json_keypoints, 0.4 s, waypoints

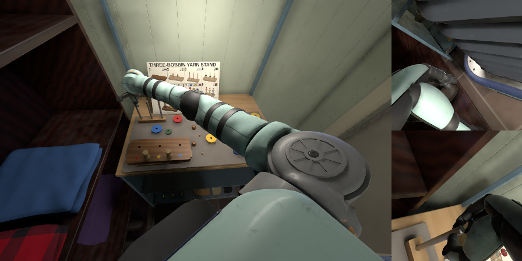R 708 -124 963, 0 0 -100, 100 -1 0, 1, tips 15 28 90, 16 47 91, 5 37 58. L 39 247 466, -25 13 -96, -85 44 28, 81, tips 13 10 103, 18 -89 104, 3 -90 105. Base. Head -36 48. Camera 87 -45 1435, 50 -39 -77, -58 -81 4
{"right": {"points": [708.3, -124.1, 1083.2, 697.9, -124.0, 963.2, 718.6, -124.1, 963.2], "thumb": [14.6, 28.3, 89.9], "index": [15.9, 46.6, 91.4], "middle": [5.3, 36.6, 58.0]}, "left": {"points": [69.7, 231.4, 581.5, -3.4, 269.2, 480.7, 82.2, 224.6, 452.2], "thumb": [12.7, 10.4, 103.3], "index": [17.8, -89.0, 104.3], "middle": [3.4, -89.5, 105.2]}, "base": [0.0, 0.0, 0.000], "head": [-0.621, 0.836]}

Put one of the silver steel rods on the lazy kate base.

{"right": {"points": [707.9, -124.6, 1092.7, 698.0, -124.2, 972.7, 718.0, -124.3, 972.7], "thumb": [15.0, 33.6, 87.8], "index": [16.8, 41.1, 89.2], "middle": [5.3, 36.6, 54.8]}, "left": {"points": [70.4, 231.9, 581.5, -3.1, 268.9, 480.7, 82.4, 224.3, 452.2], "thumb": [12.7, 10.3, 103.3]}, "base": [0.0, -0.1, 0.000]}
